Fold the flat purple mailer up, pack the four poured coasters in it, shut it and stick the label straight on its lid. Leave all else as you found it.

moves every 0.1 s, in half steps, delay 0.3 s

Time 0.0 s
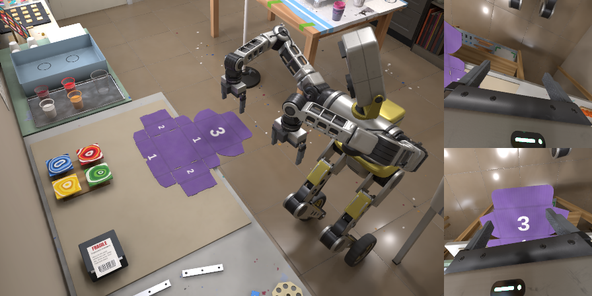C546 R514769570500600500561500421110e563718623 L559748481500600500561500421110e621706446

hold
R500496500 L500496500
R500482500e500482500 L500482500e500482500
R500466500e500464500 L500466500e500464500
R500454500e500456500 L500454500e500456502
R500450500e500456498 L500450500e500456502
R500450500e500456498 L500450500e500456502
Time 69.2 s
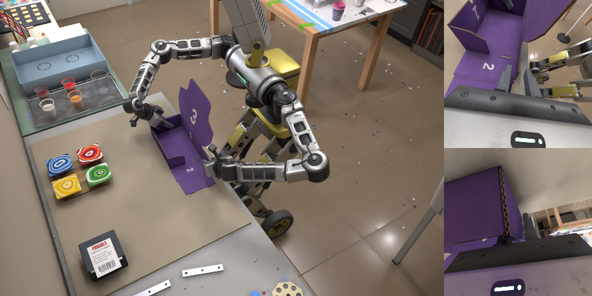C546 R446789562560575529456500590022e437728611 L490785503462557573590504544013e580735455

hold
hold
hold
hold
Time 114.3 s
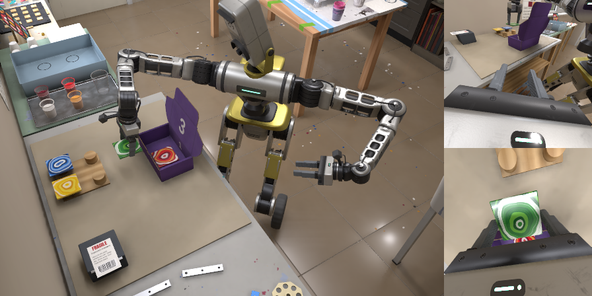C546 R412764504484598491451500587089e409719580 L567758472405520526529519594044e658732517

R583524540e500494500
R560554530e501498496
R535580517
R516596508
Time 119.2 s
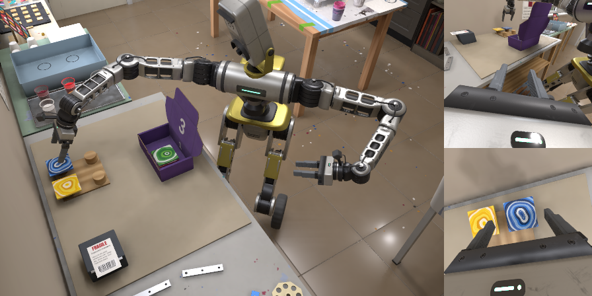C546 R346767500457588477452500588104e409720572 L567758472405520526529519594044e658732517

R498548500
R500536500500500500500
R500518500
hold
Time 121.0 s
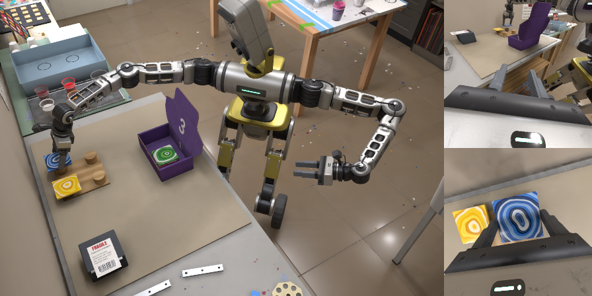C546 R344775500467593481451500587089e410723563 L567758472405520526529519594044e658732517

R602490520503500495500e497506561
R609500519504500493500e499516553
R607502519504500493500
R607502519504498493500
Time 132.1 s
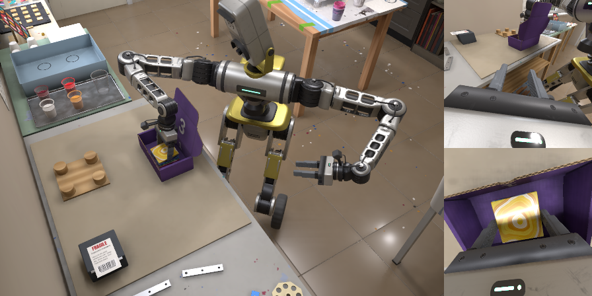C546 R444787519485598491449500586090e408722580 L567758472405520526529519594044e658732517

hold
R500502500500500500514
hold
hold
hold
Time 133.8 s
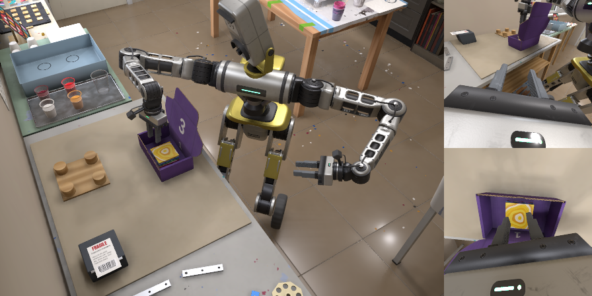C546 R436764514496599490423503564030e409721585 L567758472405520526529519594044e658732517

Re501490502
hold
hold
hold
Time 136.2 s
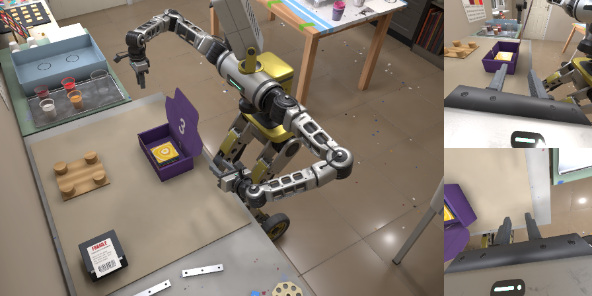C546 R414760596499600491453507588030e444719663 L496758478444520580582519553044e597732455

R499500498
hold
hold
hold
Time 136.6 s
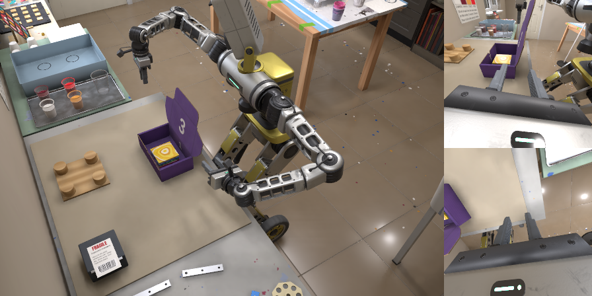C546 R415760602498600491457507590030e451719669 L491758480448520583585519549044e588732451

R502502476483478502470 L494510517497500503500
R506502452467458502500 L488520532497500505500
R508502446462452503500 L490514524
R508502444460450504500
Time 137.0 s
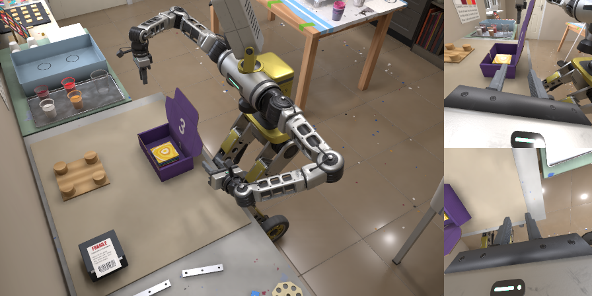C546 R415760602498600491457507590030e450719669 L491758480448520583585519549044e589732452

R510500445460450504500 L500500500
R511500447460450502500
R511500449460450502500
R511500449460452504500
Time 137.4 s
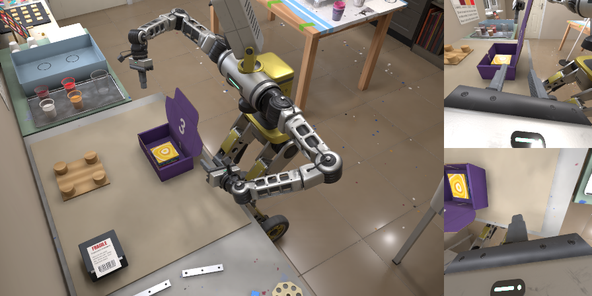C546 R417761590504593465429528564000e452722670 L489761485447520583585522549044e587732451

R514498452459452506500 L500500500
R517498457459452506500
R525500467458456512500
R533502477452462517500
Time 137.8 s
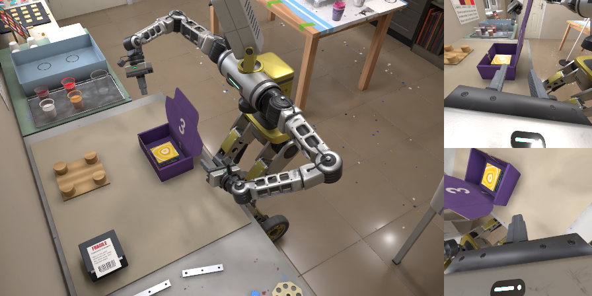C546 R420761577522577440410540517000e450724669 L489761485447520583585522549044e587732451

R541502494449470522500
R545502503448476526500
R549502508447478528500
R551502511447478528500
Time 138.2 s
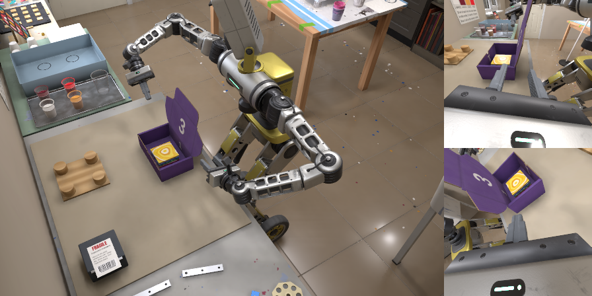C546 R426761571537557427407529476000e448726668 L489761485447520583585522549044e587732451

R550502513446478527500
R548502514450480526500
R529502509469488517500
R510500502
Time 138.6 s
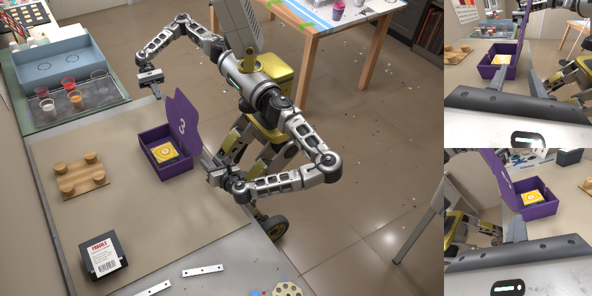C546 R437761573541532415411495455000e457731675 L489761485447520583585522549044e587732451

hold
hold
hold
R525500459 L479500534
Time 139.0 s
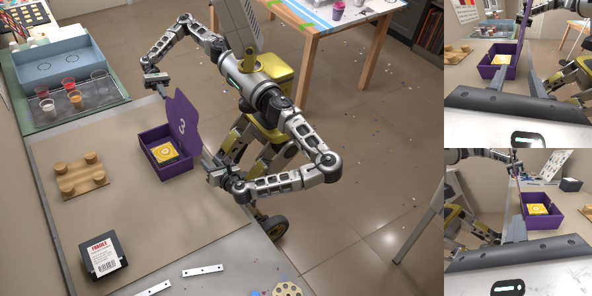C546 R442762574544520413415478452000e460732678 L489761485447520583585522549044e587732451

R544500425503498497500 L458500566500500498500
R532502446 L452500576501500496500
R510500484 L453500579
L454500581
L457500572502498499472
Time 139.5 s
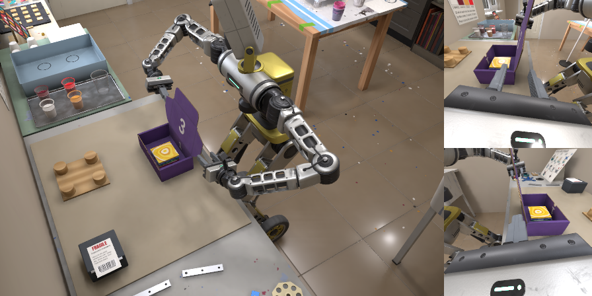C546 R447762566545520413415479451000e456732675 L485761492448520583585522548044e584732449

L469500542506498493500e453494488
R499500498500500498500 L483498510508500485461
R488496491507500489500 L485498492512500478500
R477494484512500478500 L486498490515500475500
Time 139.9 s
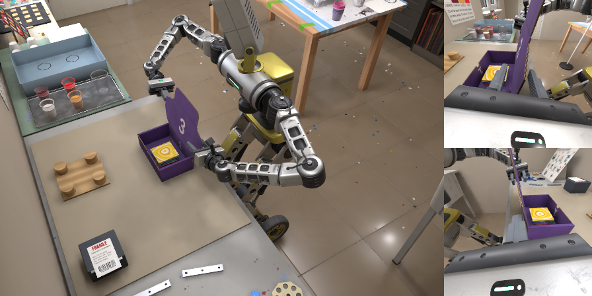C546 R448762564546521413415480451000e455732674 L476761507448521583585520548044e571732445

R470494480512500476500 L491500494510500484500
R471496478511500480520 L499500498503500495500
R482498481507500489500
R492498482503502497528
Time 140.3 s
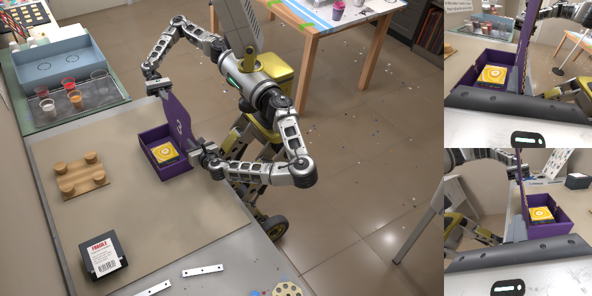C546 R446761563547521414414486450000e452732671 L471760510450521584587506550002e565730444

R504500476
R508500469500500502510 L503500503
R518500461
R523500456
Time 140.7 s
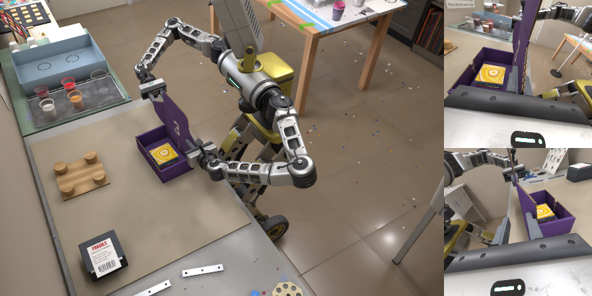C546 R441760558549521416414501450040e447732666 L470760509450521584586500551003e565730444

R531500458
R536500466498498500490 L499500504500502498500
R536500472
R532500479500498500472
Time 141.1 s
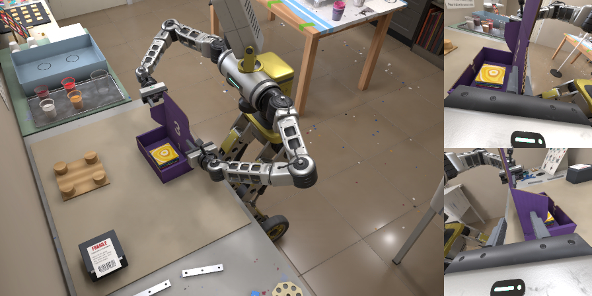C546 R444760550549521415413500450050e443732662 L471760508450521584586501551003e566730444

R520500487
R510500494500498500485
R503500497
R501500496 L499500504500500500521
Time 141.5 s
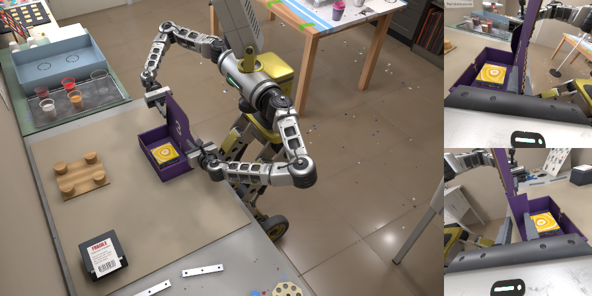C546 R450760544549521415413500450015e441732659 L471760509451521585587500550002e565730444

hold
hold
hold
L504500493
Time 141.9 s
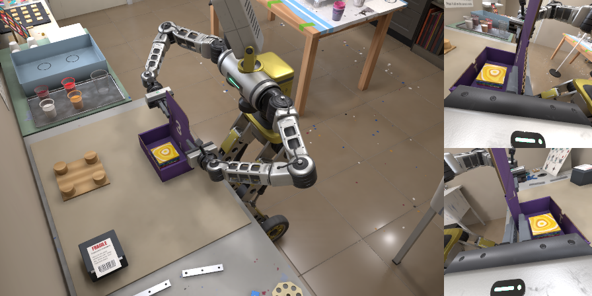C546 R450760543549521415413501450006e440732658 L471760509451521585587500550017e565730444

L519500468
L533500442
L533500442
L528500454
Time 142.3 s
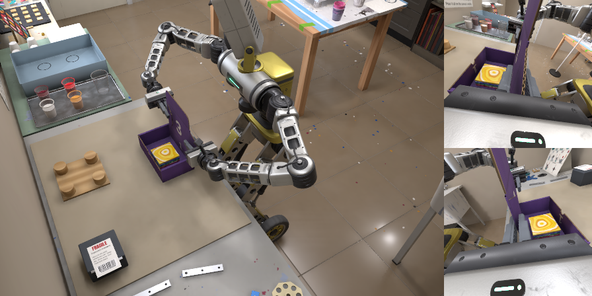C546 R450760543549521415413500450006e440732658 L471760509451521585587500550024e565730444

Re496474493 L527502459e516504504
L528502464
L532500481
L532498504500500500476
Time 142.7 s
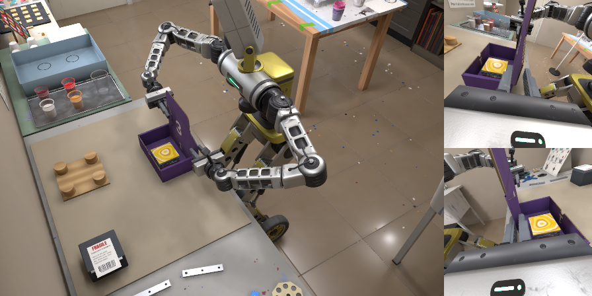C546 R450760543549521415413500450006e440733658 L477760498451521585586500550024e575731446

L514500516
L493500519
L482500522
L480500522
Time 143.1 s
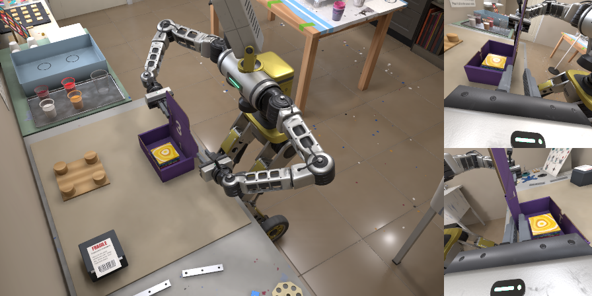C546 R450760543549521415413500450006e439729657 L485760493451521585586500550024e581731448

L475500508
L471500493500500500520
L475500494
R502500500500498500500 L479500501500498500525
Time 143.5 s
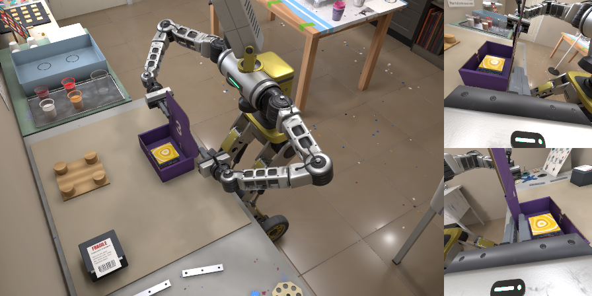C546 R450760543549521415413500450006e439729657 L482760498451521585587500550000e579731447

L480500513
L477500519500498500511
L476500531
L474500539
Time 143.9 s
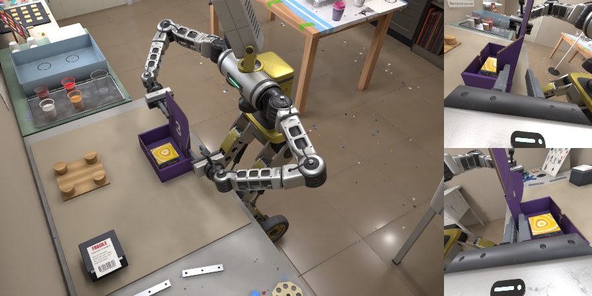C546 R450760542548521415413500451006e440729657 L477760497452521585587500549034e573731446

L478500544
L487502544500502500490
L492500539
L495500534500500500468
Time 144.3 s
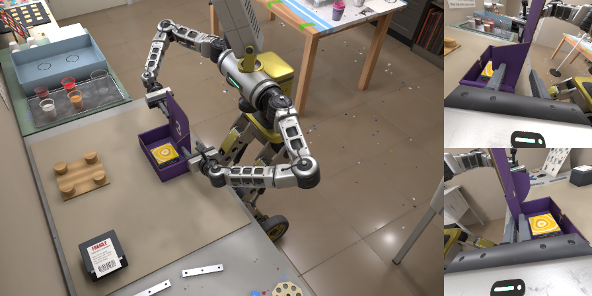C546 R450760543548521415413500451006e440729657 L472760502451521584586500550050e567731445

L496500522
L498500510500500500485
L496500501
L498500501
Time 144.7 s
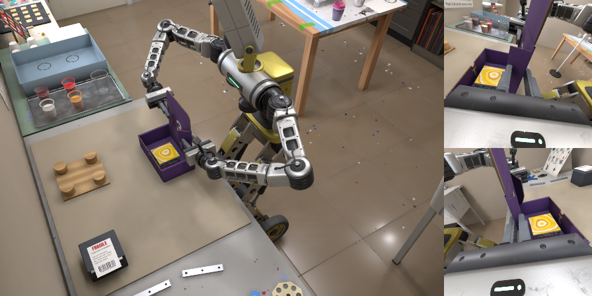C546 R451760543549521415414500450006e439729657 L469760512451521585586500550015e563732444

L498500501
hold
hold
R503500503500498500529
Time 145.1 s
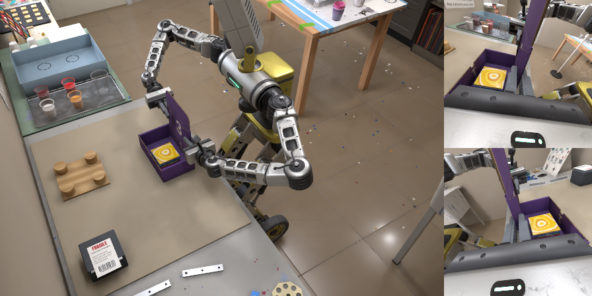C546 R450760543549521415413500450006e440729657 L468760512450521584586500552007e563732444

R504500507500498500540
R494500515500498500530 L500500502
R482500522500500500509
R473500532
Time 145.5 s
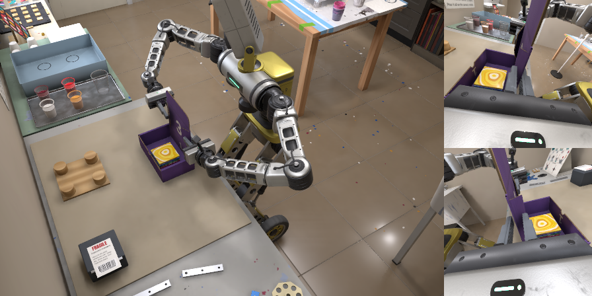C546 R451760543549521415413500450036e440729657 L468760512450521584586500551007e562732444

R470500544 L500500502501504496500
R468500552 L494502499507504487500
R469496550499500504497 L487504495514502477500
R480464524502500517500 L484506492516502471500
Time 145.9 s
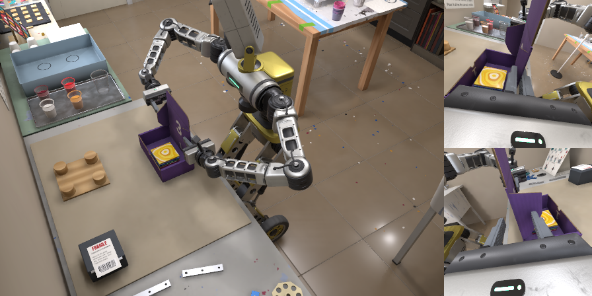C546 R447760548549521415413500450055e442730661 L468760512450521584586500551007e562732444

R489432493504502532500 L484506492518502470500
R493418478505502538500 L484508492518502470500
R494416474503502536500e494464490 L485506494515504473500
R506426460502502523500e485462480 L490504498511504482500
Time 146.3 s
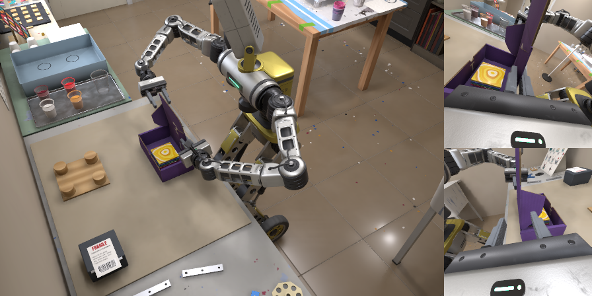C546 R441755557546526415413493451052e447729667 L465761511453520586584481550007e559731444

R522442446501502511500e476462465
R534468432
R537492429
R511508447
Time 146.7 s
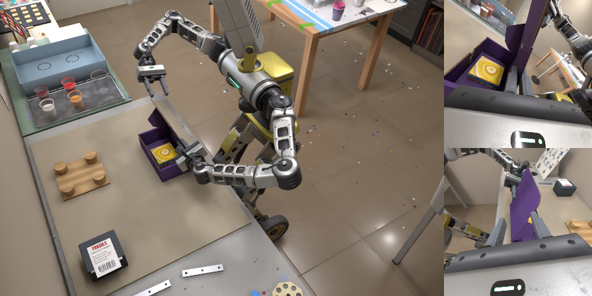C546 R442738549538538415416475451052e446722665 L462762509457519588580463547007e553731444

R481516470
R470524482
R471532484500500500500
R478540488
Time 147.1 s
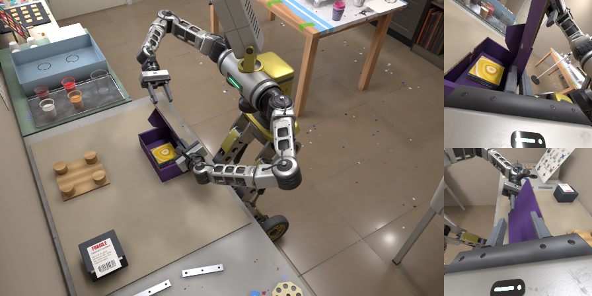C546 R447736537537538415416475452052e439716654 L462762509457519588580463547007e553731444

R487544493
R494544499
R500542502502500500485
R505538505
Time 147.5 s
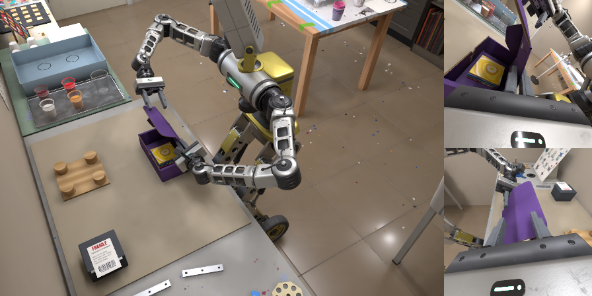C546 R441743533538537415417474451052e436719650 L462762509457520588579461547006e553731444

R508532508
R509528506
R505520505504500499500
hold
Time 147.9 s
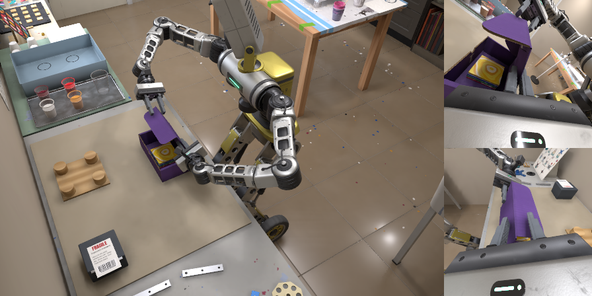C546 R441748533537536415417473452038e436722650 L462762509457520588580462547006e553731444

hold
hold
L508498500500502502528
L513496497500504502540
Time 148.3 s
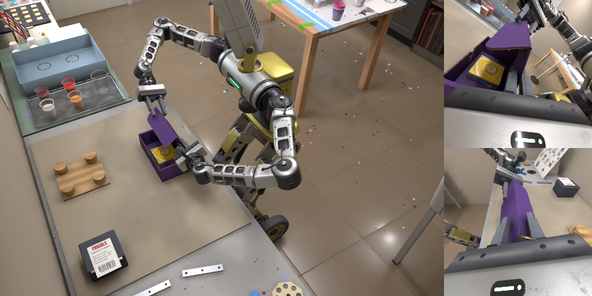C546 R442751533537537415416473452037e436723651 L462762509457520588580462547006e553731444

L512498485500502500523
L509502473500502500508
L514502462
L522502454
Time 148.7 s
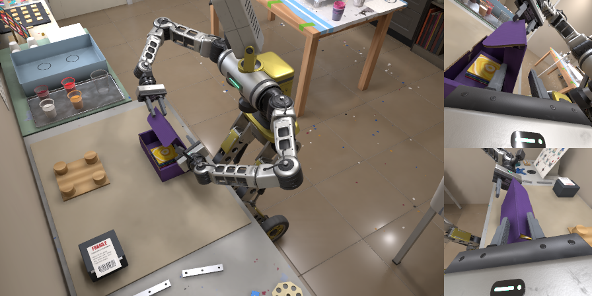C546 R442751533537537415416473452037e436723651 L464762509458520588580463547047e554731444

R501506502 L530500448e533494500
R500508502503500497500 L531500444502500500485e532494502
R493514496509500488500e493492486 L522502446
R486520490517500475500e487492472 L514506452500500500500
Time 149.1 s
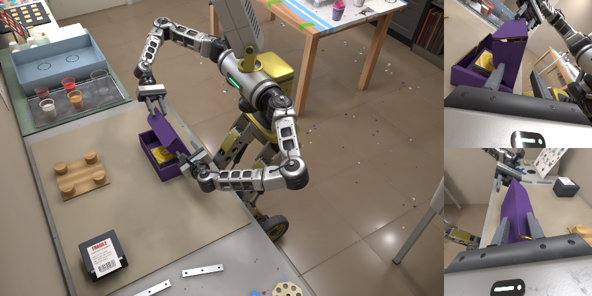C546 R441751533537537415416473452037e436723650 L467762501458520589581463546055e559731444

R479528486521500466500e483498463 L511506455
R475534483524500461500 L511502457500498500500
R475538485525498459500 L504478470503482503500
R477540486525498459500 L498450483509466504500
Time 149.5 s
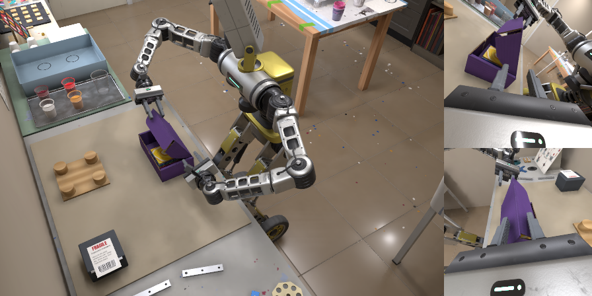C546 R439753532541538417414487451037e434722648 L473763488458519589581463546040e564730444

R480542489525498459500 L501424482517450506500
R484544490525498459500 L504410470526440504500
R489544493522498462500 L508412461533438500500
R491538494518498470503 L510422453538440495500
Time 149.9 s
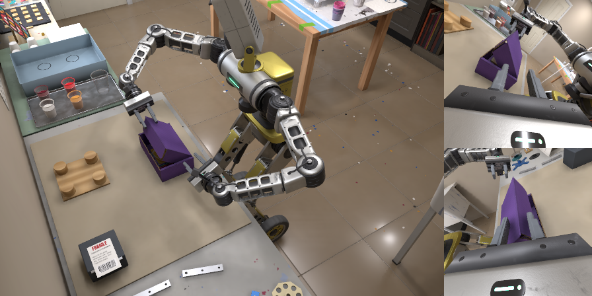C546 R432760528552538424415521452037e430724637 L473755482442514581572462558040e572731446

R488524491507500487500e497506470 L512434445543446492500
R484510490496500509503 L515446440548450492500e556508539
R487504493487498528500 L517460434552454491500e549512535
R489502495480500536500 L518470430556458492500
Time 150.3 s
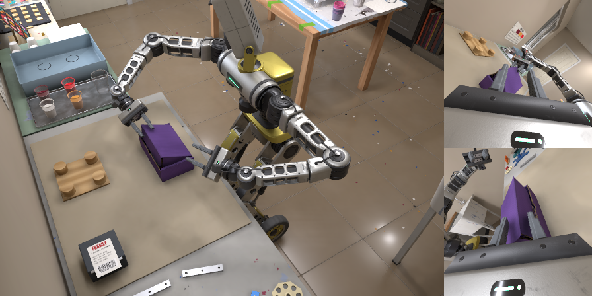C546 R428768526561534429423547456041e427729627 L475737473412498547540443572040e593731454

R490504498478502538500 L520478429558460492500
R494510499480502536500 L522488429559462494500
R496516499484500531500 L524494430561464497500
R496520499485500525500 L526500432563466497500
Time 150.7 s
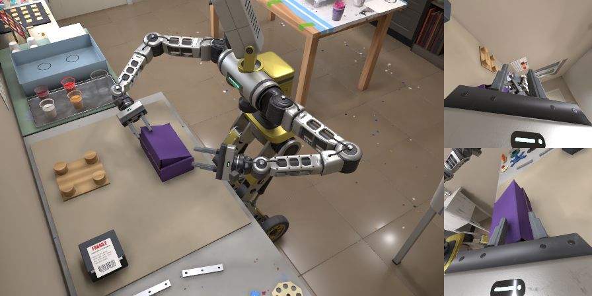C546 R426768524554538425416525452044e428729627 L479728458401493512512415551040e604733462

R496522499489500518500 L529506435562468499500
R498524500495500511500 L533512436562470501500
R500524500 L534516439563470504500
R500522500 L536520441563470504500
